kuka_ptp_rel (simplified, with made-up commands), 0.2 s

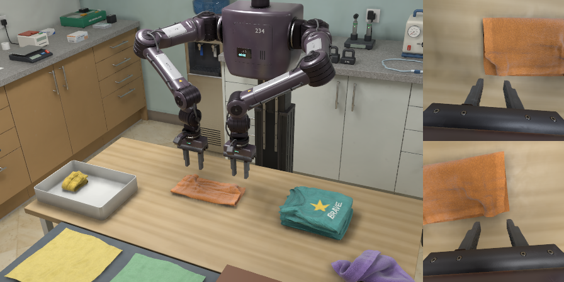R joints 91 26 -121 97 -60 -3 -20, 444 -115 64, 0 0 -100, 1 -100 0, 50. L joints 87 23 -115 96 -64 -6 -17, 436 78 67, 0 0 -100, 0 -100 0, 38. Torso joints 819. Base. Camera 1732 708 985, -76 -44 -47, -47 88 -5

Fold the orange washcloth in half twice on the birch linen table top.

R: PTP_REL {A1 -0.86, A2 -3.27, A3 1.01, A4 -2.56, A5 -0.58, A6 0.58, A7 1.09}
R: GRIP(44.8)
L: PTP_REL {A1 -0.05, A2 1.16, A3 -0.43, A4 -0.26, A5 0.51, A6 0.04, A7 -1.42}
